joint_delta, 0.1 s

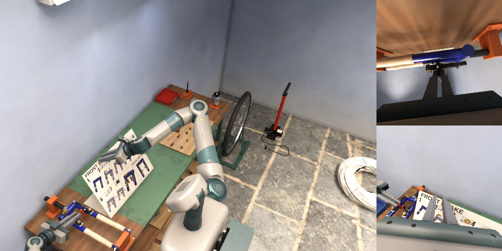R joints 121 54 -115 130 -132 54 78, 663 -205 320, 79 25 -56, 30 -96 -1, 19. L joints 68 41 -81 87 -37 44 101, 657 36 132, 2 -94 -33, 100 2 -1, 11. Torso joints 738. Base. Camera -188 642 1568, 31 -69 -66, -89 -46 6

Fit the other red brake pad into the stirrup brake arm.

L499501500500500501499510
